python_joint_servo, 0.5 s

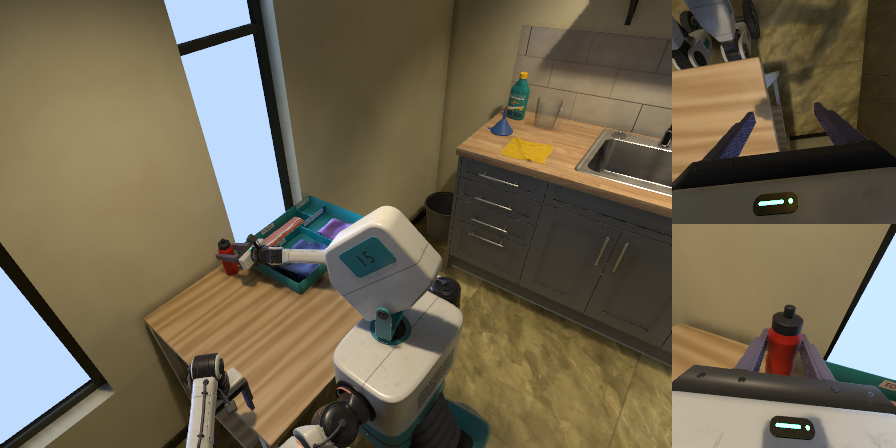R joints 85 1 -88 32 -148 20 56, 866 -23 104, 93 25 -25, 26 -97 0, 54. L joints 120 82 -102 124 104 -102 -137, 330 359 52, -1 0 -100, 0 100 0, 110. Torso joints 191. Base. Camera -289 524 1132, 55 -56 -62, -75 -66 -7
right.servo_j([1.483, 0.015, -1.537, 0.560, -2.575, 0.344, 0.973])
right.gripper.move(0.054)
left.servo_j([2.089, 1.435, -1.776, 2.170, 1.811, -1.786, -2.383])
left.gripper.move(0.110)
torso.move(0.191)
base.move(0.000, 0.000, 0.000)

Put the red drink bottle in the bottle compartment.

right.servo_j([1.555, 0.034, -1.534, 0.599, -2.440, 0.400, 0.869])
right.gripper.move(0.048)
left.servo_j([2.088, 1.435, -1.776, 2.169, 1.810, -1.786, -2.384])
